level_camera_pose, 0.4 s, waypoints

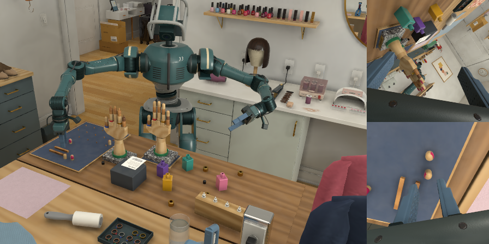R -541 863 1467, 1 100 0, 7 0 -100, 29. L 260 747 1481, -84 38 -40, 3 -70 -72, 100. Base. Camera 960, 1 45 89, 100 -3 0
R365716617501600500507500400029 L565687620416538460503430428100 B500500500

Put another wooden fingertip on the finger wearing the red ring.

R364733617500600500510500400029
